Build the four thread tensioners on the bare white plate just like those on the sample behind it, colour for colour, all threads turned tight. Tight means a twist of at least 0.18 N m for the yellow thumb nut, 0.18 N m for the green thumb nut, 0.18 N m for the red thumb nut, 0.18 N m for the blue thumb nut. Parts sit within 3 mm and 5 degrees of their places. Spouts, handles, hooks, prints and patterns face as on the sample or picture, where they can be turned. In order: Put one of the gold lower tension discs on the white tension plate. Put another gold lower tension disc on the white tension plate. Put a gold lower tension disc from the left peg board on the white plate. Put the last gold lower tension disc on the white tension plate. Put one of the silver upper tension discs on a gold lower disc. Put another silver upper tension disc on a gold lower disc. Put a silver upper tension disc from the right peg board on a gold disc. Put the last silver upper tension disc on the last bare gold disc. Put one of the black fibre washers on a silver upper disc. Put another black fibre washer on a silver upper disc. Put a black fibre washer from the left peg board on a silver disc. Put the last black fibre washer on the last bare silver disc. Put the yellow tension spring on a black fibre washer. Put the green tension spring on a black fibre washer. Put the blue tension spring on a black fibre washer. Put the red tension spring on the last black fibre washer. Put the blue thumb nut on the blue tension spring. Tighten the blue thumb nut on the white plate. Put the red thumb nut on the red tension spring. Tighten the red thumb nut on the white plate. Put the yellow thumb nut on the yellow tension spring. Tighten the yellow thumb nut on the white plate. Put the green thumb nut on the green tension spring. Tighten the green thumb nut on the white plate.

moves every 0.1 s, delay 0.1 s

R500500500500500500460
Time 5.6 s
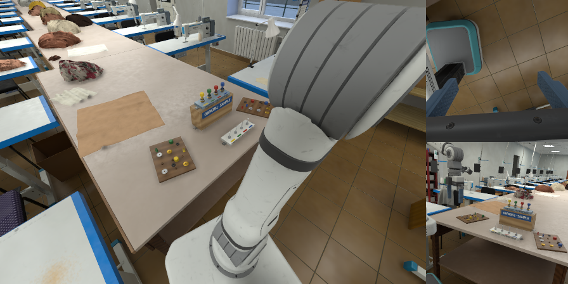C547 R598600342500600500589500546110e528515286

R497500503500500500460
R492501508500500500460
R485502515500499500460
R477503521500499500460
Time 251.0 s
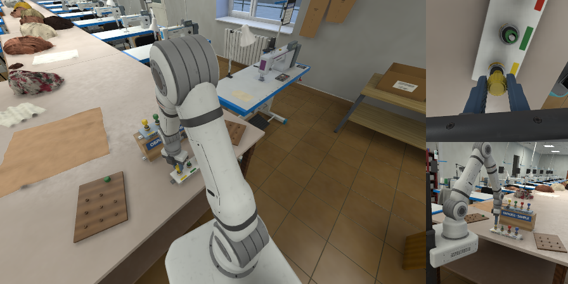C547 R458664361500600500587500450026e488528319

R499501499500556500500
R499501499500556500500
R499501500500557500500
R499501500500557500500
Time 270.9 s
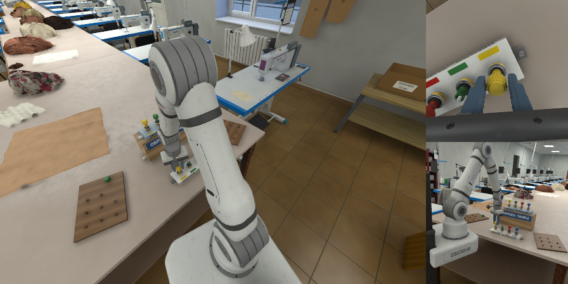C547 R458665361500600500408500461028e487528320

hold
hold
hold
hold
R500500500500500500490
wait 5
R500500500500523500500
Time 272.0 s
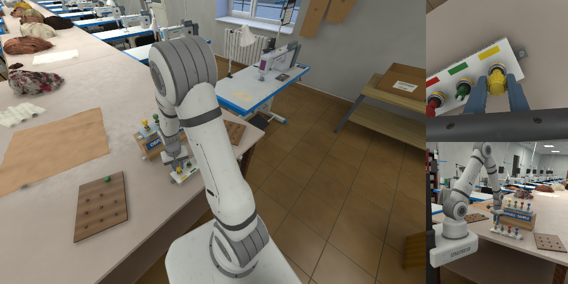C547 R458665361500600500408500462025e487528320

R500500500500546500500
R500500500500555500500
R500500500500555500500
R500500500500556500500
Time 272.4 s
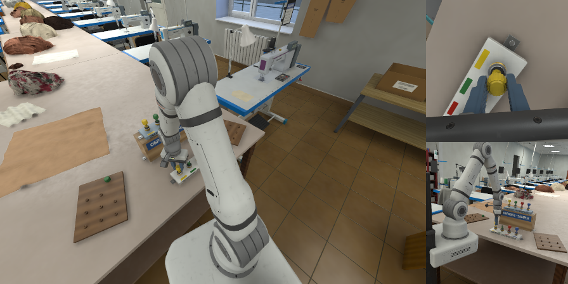C547 R459665361500600500406500535025e487528320

R500500500500556500500
R500500500500556500500
R499500500500556499500
R499500500500556499500
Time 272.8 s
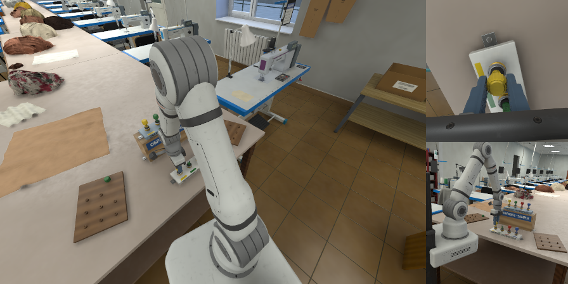C547 R459665361500600500463500593025e487528320

R499500500500556500500
R499500500500556500500
R499500500500556500500
R499500500500556500500
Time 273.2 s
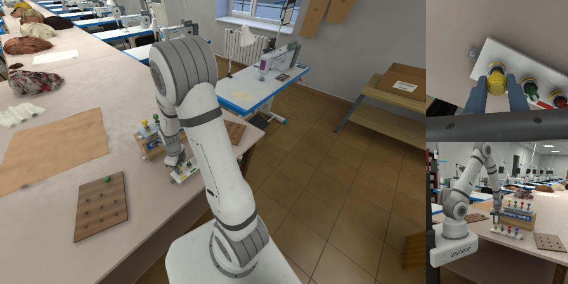C547 R459665361500600500535500594025e487528320

R499500500500556500500
R499500500500556499500
R500500500500556499500
R500500500500556500500
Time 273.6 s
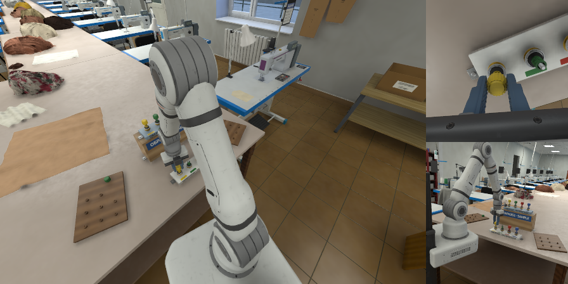C547 R458665361500600500593500537026e487528320

R500500500500556500500
R500500500500556499500
R500500500500556499500
R500500500500556499500
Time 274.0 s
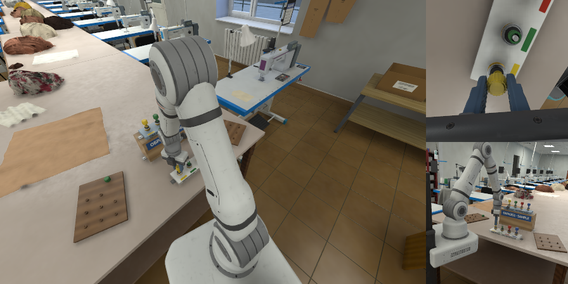C547 R458665361499600500585500447025e487528320

R500500500500556499500
R500500500500556499500
R500500500500556500500
R500500500500556500500
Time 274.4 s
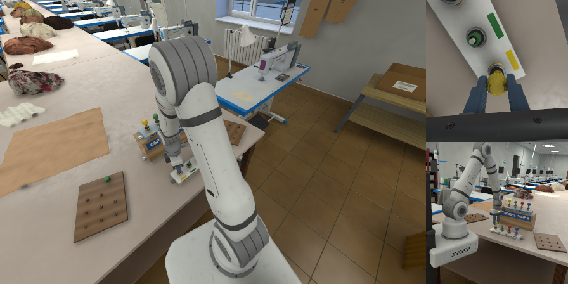C547 R458665361500600500517500401025e487528320

R500500500500556500500
R500500500500555500500
R500500500500551500510
R500500500500532500505
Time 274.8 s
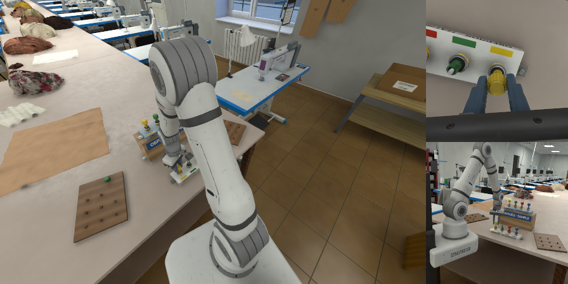C547 R458665361500600500441500419025e487528320

R500500500500512500500
hold
hold
hold
R500500500500475500500
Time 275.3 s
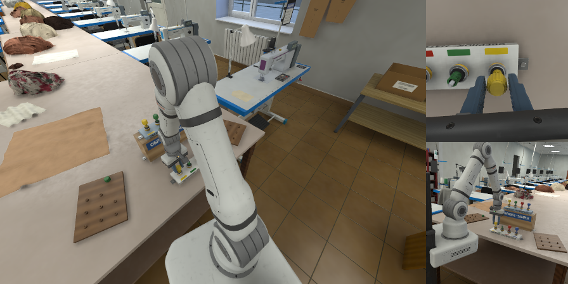C547 R458666361500600500432500426030e487528320

R500500500500450500500
R500500500500441500500
R500500499500440500500
R500500499500440500500
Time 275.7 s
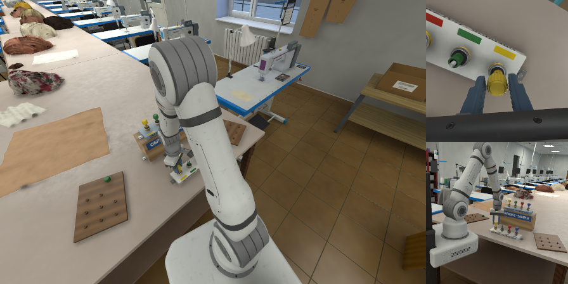C547 R458666361500600500484500401030e487528320

R500499500500440500500
R500499500500440500500
R500500500499440500500
R500500500499440500500
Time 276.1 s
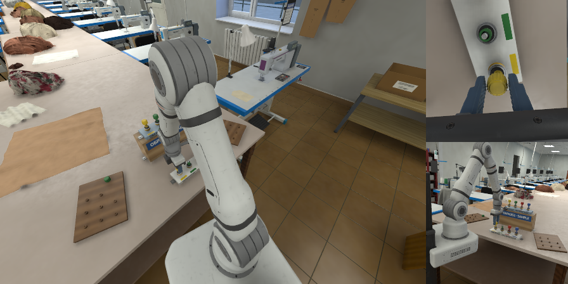C547 R458665361500600500567500426030e487528320

R500500500500440500500
R501500500500440500500
R500500500500440500500
R500500500500440500500
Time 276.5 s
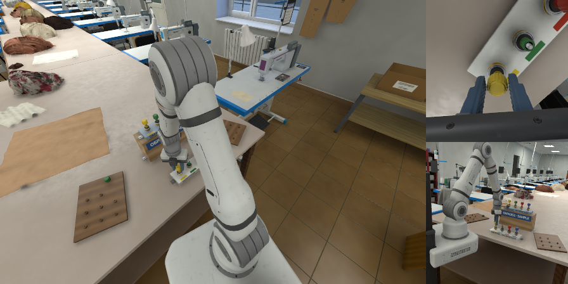C547 R459666361500600500598500518030e487529320

R500500500500440500500
R500499500500440500500
R500499500500440500500
R500500500500439500500
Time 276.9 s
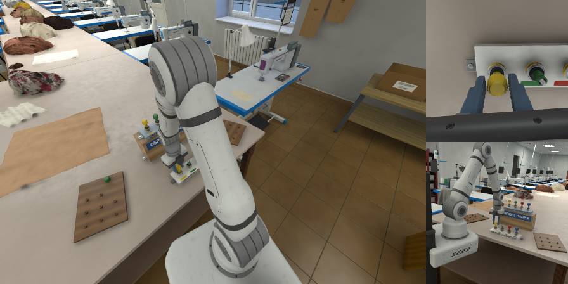C547 R458665361500600500547500588030e487528320

R500500500500439500500
R500500500499440500500
R500500500499440500500
R500500500500440500500
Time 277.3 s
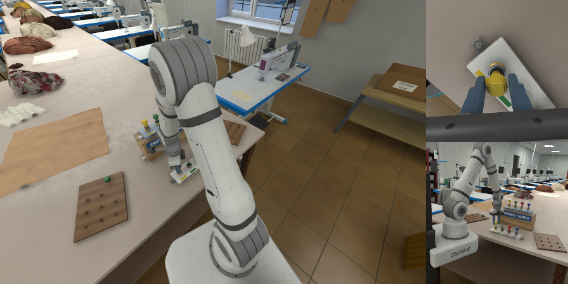C547 R458665361500600500471500596030e487528320

R500500500500440501500
R500500500500440501500
R501500500500444500500
R501499500500462500500
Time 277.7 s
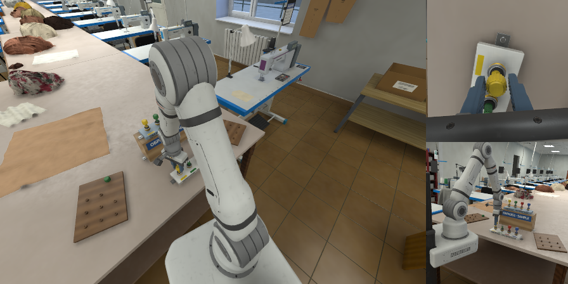C547 R458666361500600500407500537030e487529320

R500499500500482500484
hold
R500500500500499500500
hold
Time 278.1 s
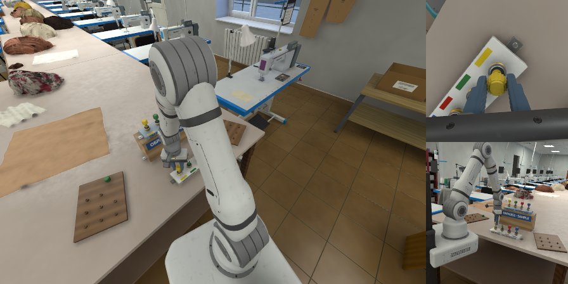C547 R459665361500600500400500501026e487528320

hold
hold
R500500499500519500500
R500500499500538500500
R500500499500549500500
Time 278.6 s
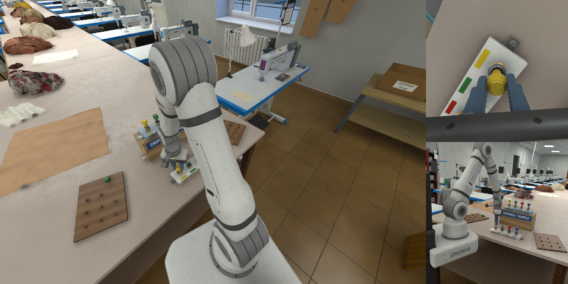C547 R459665361500600500404500528026e487528320

R500500500500554500500
R500500500500556500500
R499500500500556500500
R499500500500556499500
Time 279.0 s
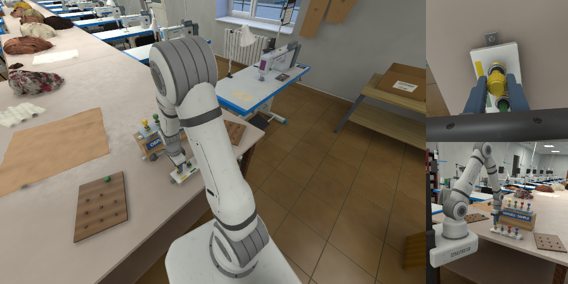C547 R459665361499600500455500589026e487528320

R499500500500556499500
R499500500500556500500
R499500500500556500500
R499500500500556500500
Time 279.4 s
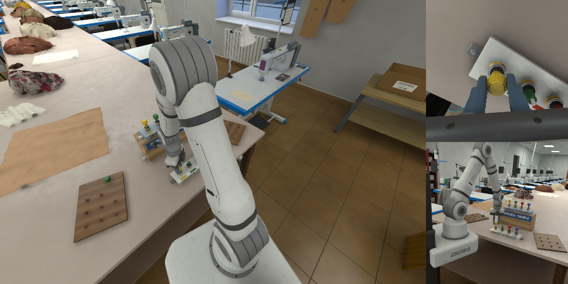C547 R459665361500600500536500593026e487528320

R499500500500556500500
R499500500500556500500
R499500500500556499500
R500500500500556499500
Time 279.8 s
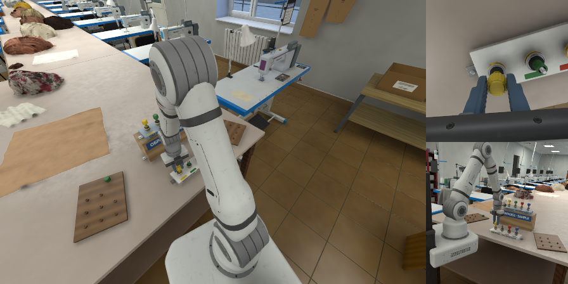C547 R458666361499600500589501545026e487528320

R500500500500556499500
R500500500500556499500
R500501500500556499500
R500501500500556499500
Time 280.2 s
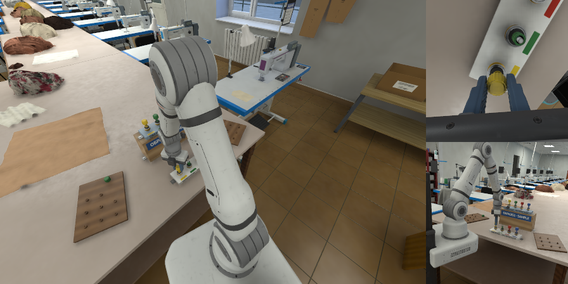C547 R458666361499600500589500455026e487528320

R500501500500555499500
R500501500500553499500
R500501500500549500500
R500501500500541500500
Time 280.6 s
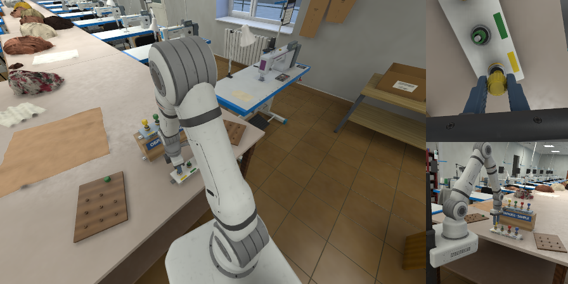C547 R458666361500600500531500405026e487528320

R500501500500534500500
R500501500500527500500
R500501500500521500500
R500501500500513500500
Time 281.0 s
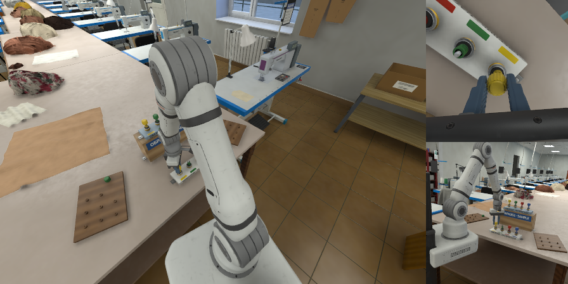C547 R458666361500600500495500400026e487528320

hold
hold
R500500500500501500510
R500500500500501500506
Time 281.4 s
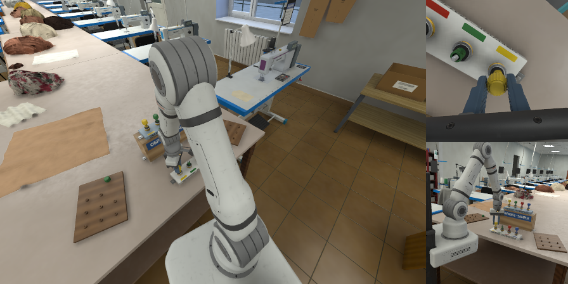C547 R458666361500600500487500401026e487528320

hold
hold
hold
hold
R500493500
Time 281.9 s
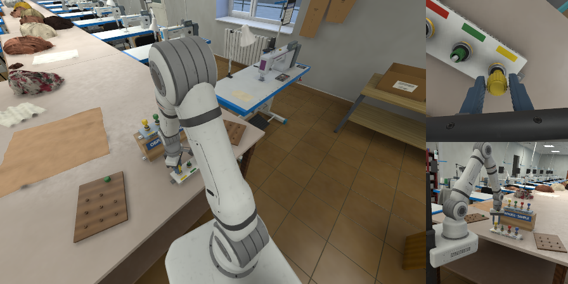C547 R458666361500600500487500401032e487528320

R498487499500498500500
R485486498500490500500
R470490497500480500500
R457494497500471499500
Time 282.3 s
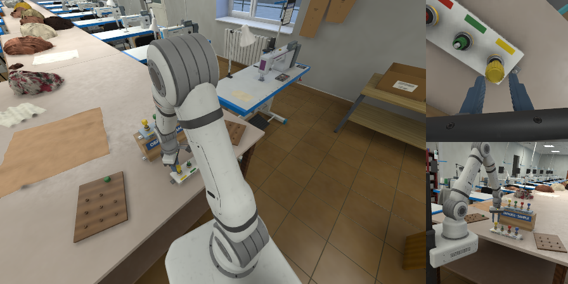C547 R454661361499600500497500400032e488527317

R450496496500466500500
R447498495499465500500
R447500495499464500500
R447501496500464501500
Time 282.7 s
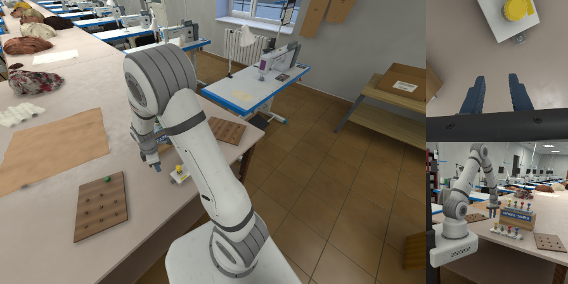C547 R430660359501600500552499414032e475532316

R447501496500465501500
R447502496500465501500
R447504496500464500500
R447505495500464500500
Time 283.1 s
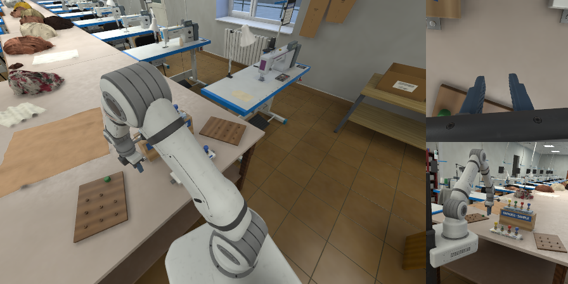C547 R406661358501600500588500453032e462540317

R447506495500464501500
R448508496499465501500
R449509496499465500500
R452512496500464501500
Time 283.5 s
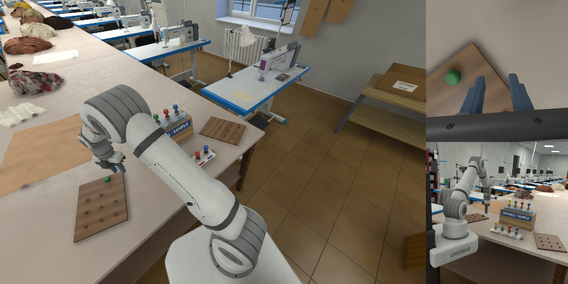C547 R386664356501600499600499498032e452549317

R457514496500464501500
R468516497500464501500
R478517498500466501500
R489514499500472501500
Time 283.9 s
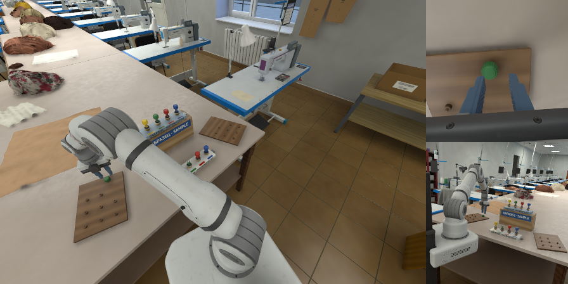C547 R369671355500600500583500555032e440565318

R496510500500480500500
R499505500500489500500
R500502500
hold
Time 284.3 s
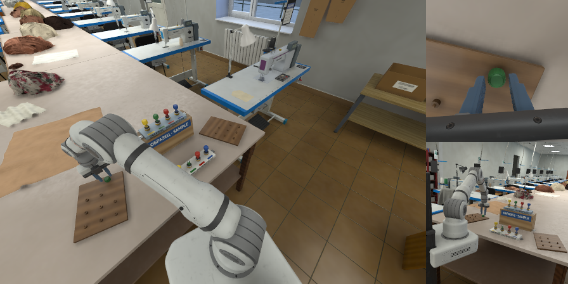C547 R368674355500600500571500570032e438568318

hold
R500506500
R501511499
R501512499
R500508499
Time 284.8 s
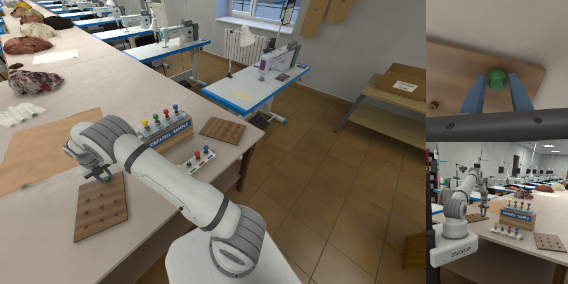C547 R368677355500600500571500570032e438569318

R500505500
R500503500
hold
R500501500500500500481
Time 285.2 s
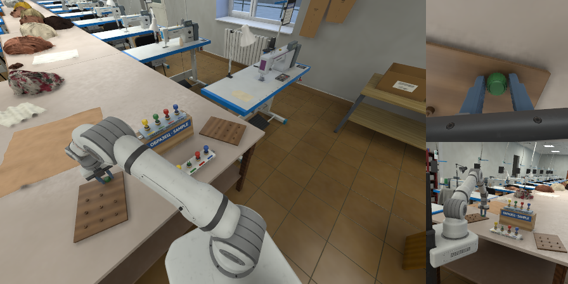C547 R368679355500600500571500570032e437570319

hold
hold
hold
hold
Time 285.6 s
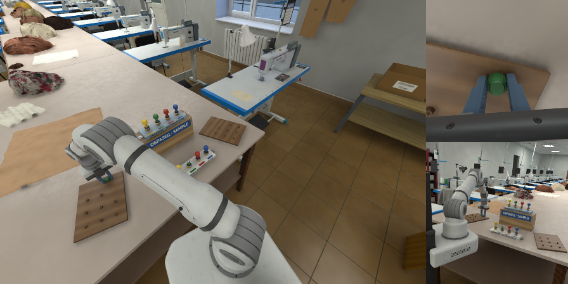C547 R368679355500600500571500570026e437570319

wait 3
R501494500
R503486500
R510477502
R519471503
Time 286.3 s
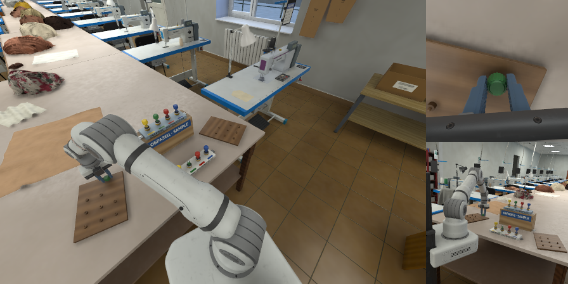C547 R370674355500600500571500570026e440566318

R530470505
R539473507
R545478509
R547482509
